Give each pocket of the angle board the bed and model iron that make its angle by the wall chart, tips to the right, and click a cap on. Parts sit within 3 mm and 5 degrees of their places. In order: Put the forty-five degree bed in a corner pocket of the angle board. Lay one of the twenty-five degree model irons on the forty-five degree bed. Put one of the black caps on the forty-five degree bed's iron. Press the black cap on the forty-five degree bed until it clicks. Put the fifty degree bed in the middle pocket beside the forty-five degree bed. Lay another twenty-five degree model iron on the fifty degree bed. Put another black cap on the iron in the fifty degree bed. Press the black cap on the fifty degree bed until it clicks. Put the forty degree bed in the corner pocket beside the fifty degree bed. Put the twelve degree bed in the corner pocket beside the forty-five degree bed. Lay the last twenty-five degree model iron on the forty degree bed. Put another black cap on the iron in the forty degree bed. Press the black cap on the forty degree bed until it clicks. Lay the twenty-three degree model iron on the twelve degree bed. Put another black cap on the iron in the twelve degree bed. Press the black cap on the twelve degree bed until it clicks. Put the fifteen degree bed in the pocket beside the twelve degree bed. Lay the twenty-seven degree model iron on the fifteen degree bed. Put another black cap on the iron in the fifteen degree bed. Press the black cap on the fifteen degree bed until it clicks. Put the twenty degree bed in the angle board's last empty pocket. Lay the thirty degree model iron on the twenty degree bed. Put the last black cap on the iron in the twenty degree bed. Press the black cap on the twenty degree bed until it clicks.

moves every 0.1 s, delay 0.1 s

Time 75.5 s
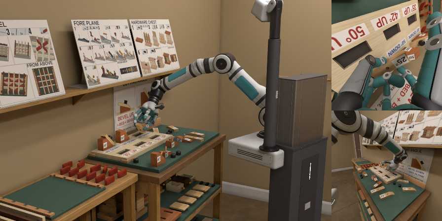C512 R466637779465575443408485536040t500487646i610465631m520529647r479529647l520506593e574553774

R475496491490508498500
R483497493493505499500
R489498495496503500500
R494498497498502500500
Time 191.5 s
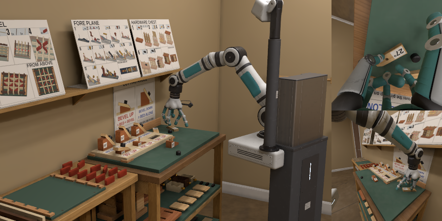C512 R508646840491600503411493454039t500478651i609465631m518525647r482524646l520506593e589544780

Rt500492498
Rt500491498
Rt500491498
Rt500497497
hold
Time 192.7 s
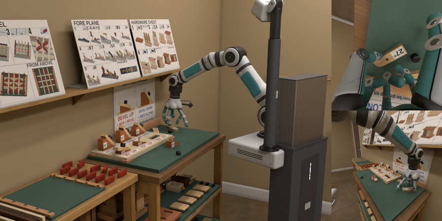C512 R509646839491600503411493454045t500470647i609465631m518525647r482524646l520506593e589544780

R501502498499499498500
R500501499
R500500500499500499500
R500500500
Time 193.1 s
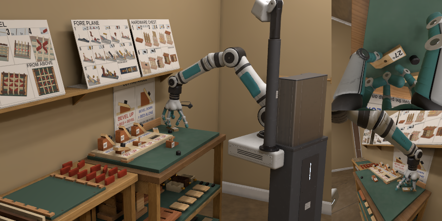C512 R508647838493600503412495454045t500470647i609465631m518525647r482524646l520506593e588545780

R501501500500500499500
R501501500
hold
hold
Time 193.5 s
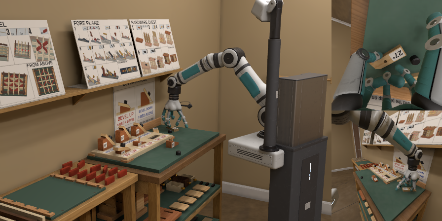C512 R508648839494600502411496454045t500470647i609465631m518525647r482524646l520506593e587545781

hold
hold
R501504501499500498500
R501508502498501497500
R502509503498501497500
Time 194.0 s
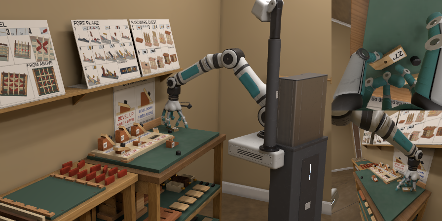C512 R508649839496600501411497454045t500470647i609465631m518525647r482524646l520506593e587546781

R503506502498500497500
R503503501
hold
hold
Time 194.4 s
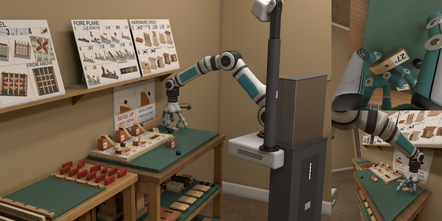C512 R509652839499600499411499454045t500470647i609465631m518525647r482524646l520506593e584549784

hold
Rt500511500
Rt500512500
Rt500513500
hold
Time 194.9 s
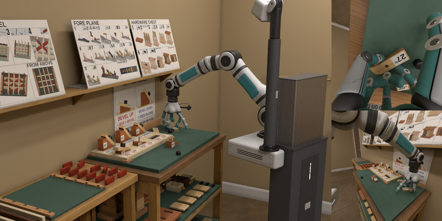C512 R509652839499600499411499454039t500479647i609465631m518525647r482524646l520506593e584549784

Rt500505499
Rt500507498
Rt500508497
Rt500509496m500497500r501498501
Rt500508495m499496499r501497500
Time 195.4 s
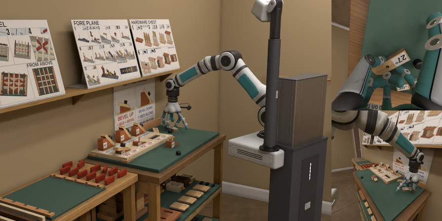C512 R509652839499600499411499454037t500484647i609465631m518527647r482526647l520506593e584549784

Rt500507495m499494499r501495500
Rt500506495m499491498r501493498
hold
hold
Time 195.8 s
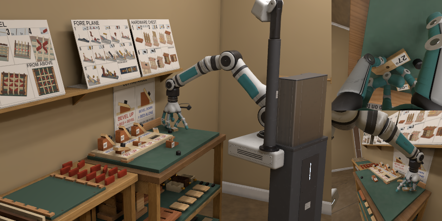C512 R509652839499600499411499454037t500485646i609465631m518526647r482526648l520506593e584549784

hold
R502496500501500501500
R502492500501500502500
R502488500502500504500
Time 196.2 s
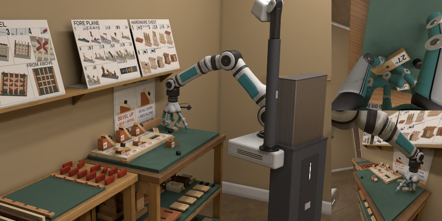C512 R509651839498600500411498454036t500484646i609465631m518525647r482526647l520506593e585549783

R501487500502500504500
R502488499502500504500
R501490500502500503500
R501493500501500502500
